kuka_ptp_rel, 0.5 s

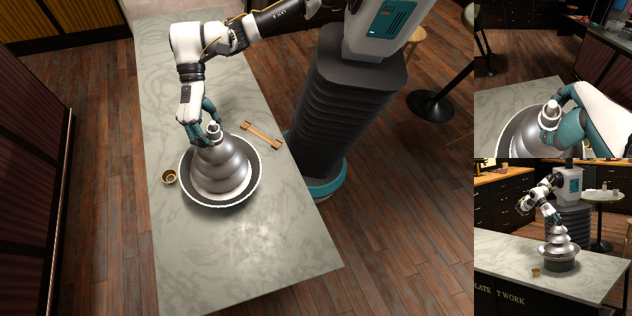R joints 32 59 102 70 -79 35, 530 -425 1075, 11 44 -89, 98 -21 1, 38, tips 16 17 124, 24 71 125, 6 71 125, -10 43 56, -22 42 51. Torso joints 329. Base. Camera 834 -283 1537, -48 -12 -87, -23 97 -1

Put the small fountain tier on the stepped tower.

GRIP(53.8)
SET_thumb({thumb_x -0.6, thumb_y -20.6, thumb_z 2.1})
SET_index({index_x 0.9, index_y 14.8, index_z 1.2})
SET_middle({middle_x 0.3, middle_y 17.6, middle_z 2.1})
SET_ring({ring_x 0.0, ring_y -0.8, ring_z 1.7})
SET_little({little_x -0.4, little_y -1.0, little_z 1.1})
